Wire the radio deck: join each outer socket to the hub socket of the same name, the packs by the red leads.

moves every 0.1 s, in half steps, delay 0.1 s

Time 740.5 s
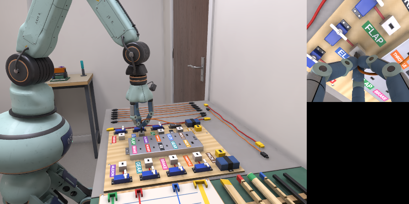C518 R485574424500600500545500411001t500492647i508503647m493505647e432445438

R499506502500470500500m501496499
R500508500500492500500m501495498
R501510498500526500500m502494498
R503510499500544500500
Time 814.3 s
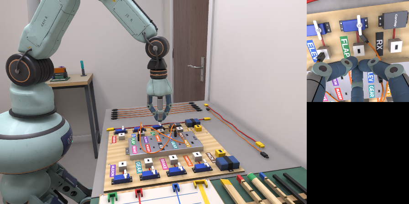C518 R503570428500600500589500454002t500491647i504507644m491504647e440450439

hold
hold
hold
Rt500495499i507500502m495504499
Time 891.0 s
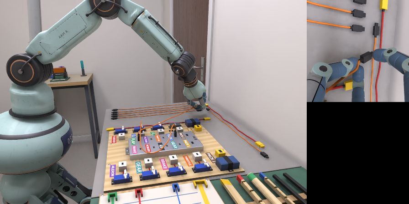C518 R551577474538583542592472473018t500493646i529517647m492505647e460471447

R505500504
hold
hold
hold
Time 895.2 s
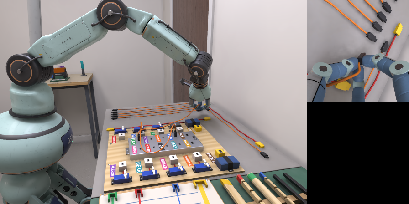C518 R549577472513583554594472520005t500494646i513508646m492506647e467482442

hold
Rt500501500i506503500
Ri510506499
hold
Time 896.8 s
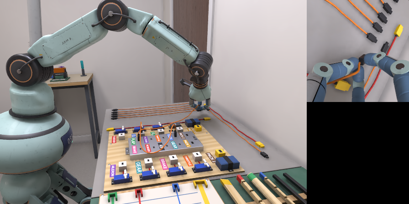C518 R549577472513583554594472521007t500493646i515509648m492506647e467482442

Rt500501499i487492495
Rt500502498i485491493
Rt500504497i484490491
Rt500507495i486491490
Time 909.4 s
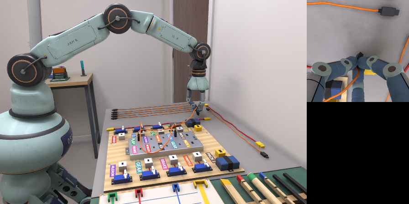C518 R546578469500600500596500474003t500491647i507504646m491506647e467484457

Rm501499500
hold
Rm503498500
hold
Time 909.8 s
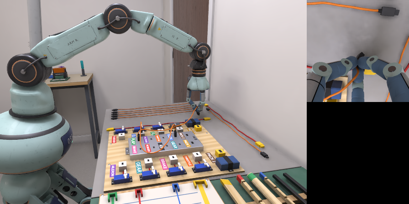C518 R546578469500600500596500474003t500491647i507505646m491506647e467484457

hold
Rm502499499
hold
Rm503499498
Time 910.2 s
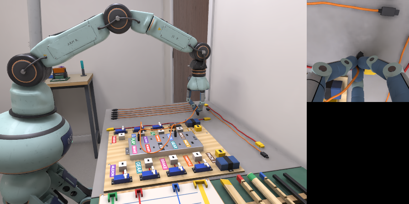C518 R546578469500600500596500474002t500491647i507504646m491505648e467484457

Rm502499499
hold
hold
hold
R494472493500504500500m504498498
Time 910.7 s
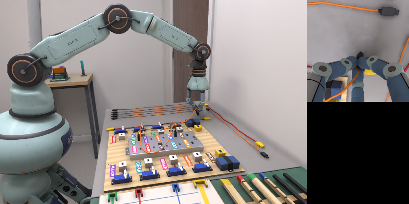C518 R546578469500600500596500474002t500491647i507504646m491505647e467484457

R486442486500508500500m506497497
R476424475500514500500m507497497
R463422464500522500500m508496496
R452428453499528502500m508496496
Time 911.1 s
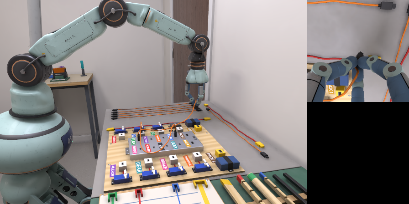C518 R544568466500600500595500468002t500491647i507504646m492504647e463476455

R444442445499532502500m507497496
R437464438499538502500m503499499
R431482431499542502500m501500499
R429492430500542500500
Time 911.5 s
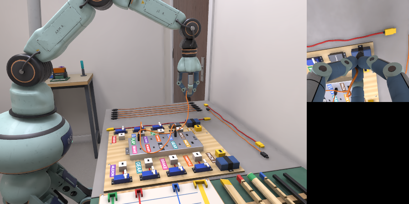C518 R532555454500600500584500446001t500491647i507504646m493504647e451461450

R429500430500542500500
R429512430499542502500m503499498
R431526431499540502500m504498498
R438544439499536502500m505497498
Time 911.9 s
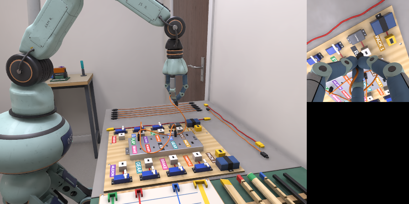C518 R516556439501600500563500422002t500491647i507504646m492505647e441451444

R446560448499530502500i499499501m506496498
R464562466499520502500m507496497
R478554480500512500500m508496497
R490532492498506499500m504498498
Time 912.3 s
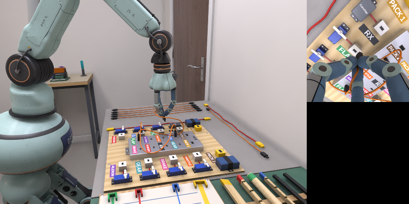C518 R505567428500600501544501410001t500490647i507504647m492504647e440450439

Ri498500499m502500499
Ri498501497m501500499
R500500500
Ri500501499
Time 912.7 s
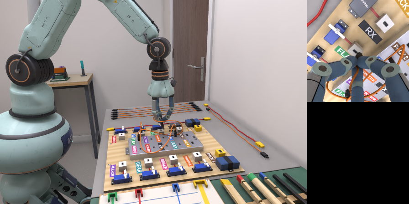C518 R504571427500600500541500409002t500490648i507504647m492504647e441451439

Rm502500499
Ri500500501m501500499
hold
hold
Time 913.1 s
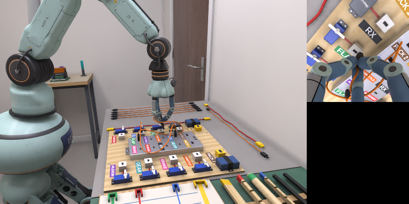C518 R504571427500600500542500409002t500491647i507505646m492505647e441451439

Ri500499501
Ri500498501
hold
Ri500498500
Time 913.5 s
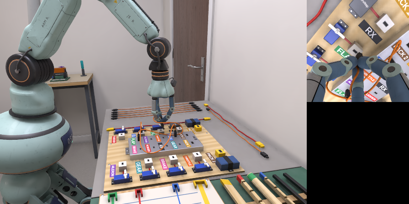C518 R504571427500600500542500409002t500491647i507504647m491505647e441451439

Ri500499499
R500500500500504500500i500500499
R503498499502520501500
R503498499502536501500
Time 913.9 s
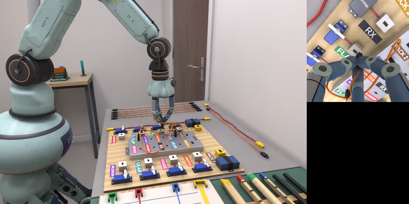C518 R504571427500600500541500409002t500491647i507503647m491505647e441451439

R503498497500540500500
R503498497498534499500
R503498499500520500500
hold
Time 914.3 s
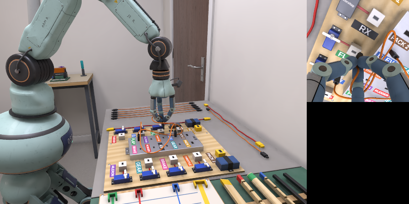C518 R505571426500600500515500401002t500491647i507504647m491505647e441451439

R500500500
hold
R497502503
R489508511
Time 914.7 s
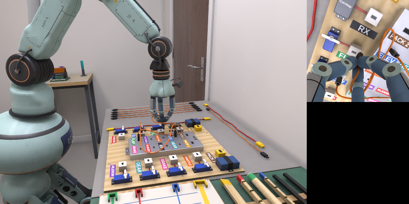C518 R505571426500600500512500401002t500491647i507504647m491505647e441451439

R483512517
R484512513
R492508503
R496508499
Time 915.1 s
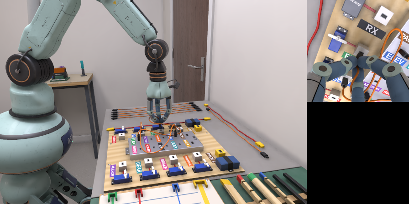C518 R502573429500600500512500401002t500491647i507504647m491505647e441451440

R497508497
R497508497
R499506497t500501500m503498499
Ri499501500m504497499
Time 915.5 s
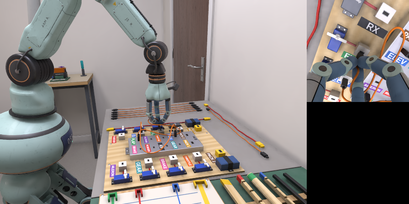C518 R501574428500600500512500401002t500491647i507504647m492505647e441451439

Rt500501501m505497499
Rm506496498
Ri498501499m507496497
Rm507496495
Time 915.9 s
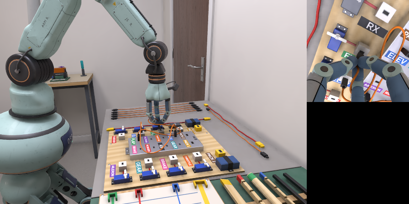C518 R501574428500600500512500401002t500491648i507504647m492504648e441451439

hold
R508504497500496500500
R515502495498494499500i500499500m500500499
R515504495498494499500i500498500
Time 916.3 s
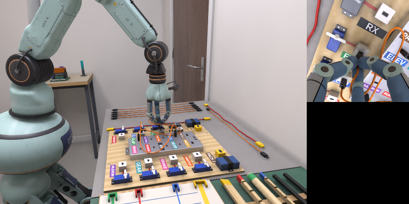C518 R502574428500600500514500401001t500491648i507505647m492504647e441451439

R510506497500492500500i500499500m502499499
R506508500500476500500m503498499
R504508501500470500500m504496499
R501510503500498500500m506495498
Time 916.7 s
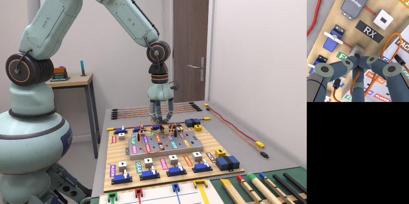C518 R504574427500600500526500403002t500492648i507504647m492505647e442452439

R499512502500528500500
R499514502500542500500
R499514502500538500500m502499499
R499518502500510500500m502498498
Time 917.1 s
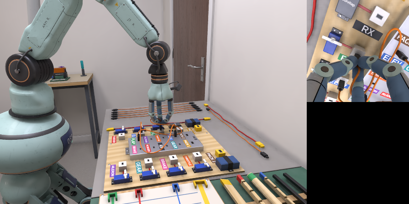C518 R503574427500600500508500400002t500491648i507504647m492505647e442452439

R502522501502482501500m502498498
R502526501502478501500m503496498
R502530501500488500500m504494499
R502526501500494500500m505492499
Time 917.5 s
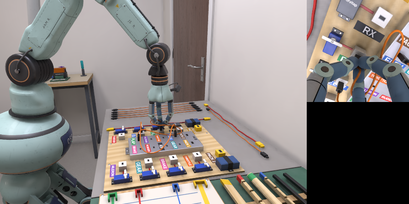C518 R503576428500600500515500401001t500493647i507505647m492506646e443453439

R500528500
R500526500m501498501
R499520502m501498500
R499510502m501497500
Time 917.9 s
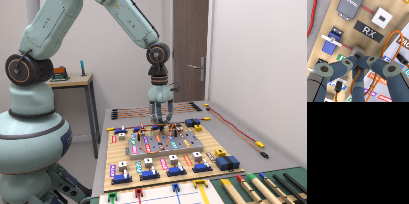C518 R504576427500600500517500401001t500492648i508504647m493505647e443453439

R500498500m502496500
R500488500
R500480500m503495498
R500476500m503496497
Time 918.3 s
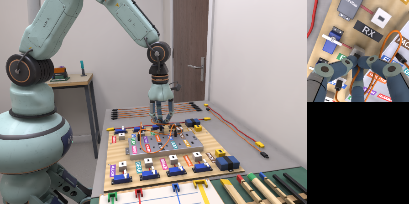C518 R504574427500600500517500401002t500491649i508504647m492505648e442452439

R500478500t500501500m502499498
Rm502501498
Rm502501499
hold
